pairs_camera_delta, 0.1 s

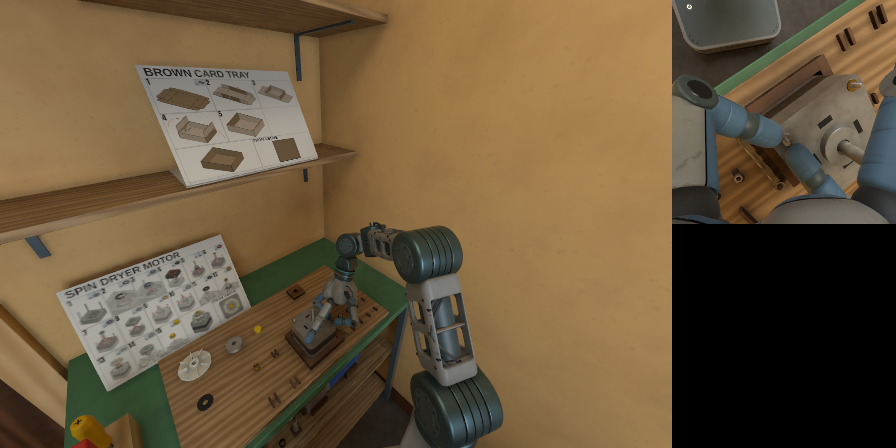R -14 311 727, -22 96 16, -84 -27 47, 12, tips 0 -15 128, 124 0 138, 0 15 128, -124 0 138. Base. Camera 730, 0 -87 -50

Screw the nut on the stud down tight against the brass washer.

position x=+0 y=+0 z=+0 rotation rx=+0.0 ry=+0.1 rz=+0.0 grip=-6 thumb thumb_x=+0 thumb_y=+5 thumb_z=-1 index index_x=+0 index_y=+0 index_z=+0 middle middle_x=+0 middle_y=-5 middle_z=-1 ring ring_x=+1 ring_y=+0 ring_z=+1 | base forward=+0 left=+0 turn_left=+0.0
